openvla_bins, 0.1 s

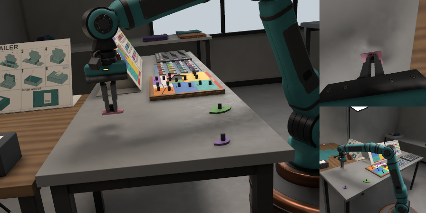R -137 -3 889, 9 95 29, -99 12 -8, 11. Camera 331, -9 -95 -30

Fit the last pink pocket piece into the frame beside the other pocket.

135 121 149 127 115 124 0
